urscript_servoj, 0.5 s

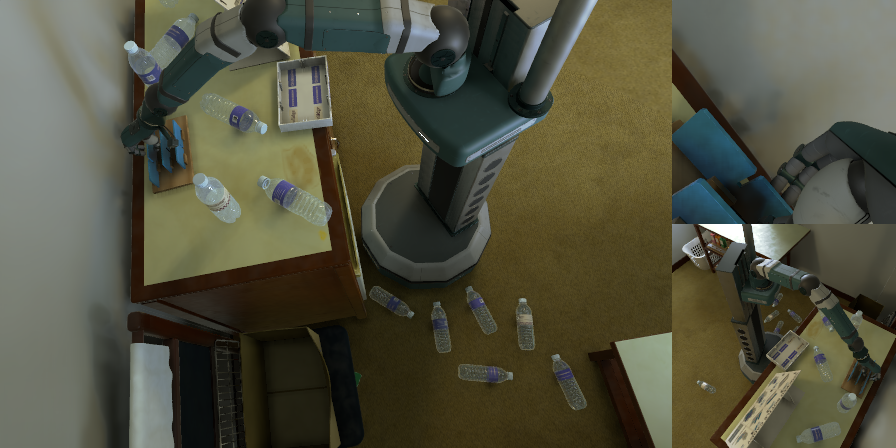R joints 27 68 60 8 -14, 746 -348 1012, 6 -20 -98, 96 -27 11, 22, tips 15 28 124, 21 66 125, 4 65 126. Torso joints 815. Base. Camera 496 508 2001, -8 -36 -93, -86 49 -12
servoj([0.4775, 1.1810, 1.0496, 0.1358, -0.2472])
rq_move(196)
set_thumb([0.015, 0.028, 0.124])
set_index([0.021, 0.066, 0.125])
set_middle([0.004, 0.065, 0.126])
set_torso([0.815])
set_base([0.000, 0.000, 0.0000])

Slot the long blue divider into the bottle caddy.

servoj([0.4774, 1.1819, 1.0487, 0.1355, -0.2472])
rq_move(229)
set_thumb([0.015, 0.036, 0.124])
set_index([0.022, 0.060, 0.125])
set_middle([0.004, 0.057, 0.126])
set_base([0.000, 0.000, 0.0004])
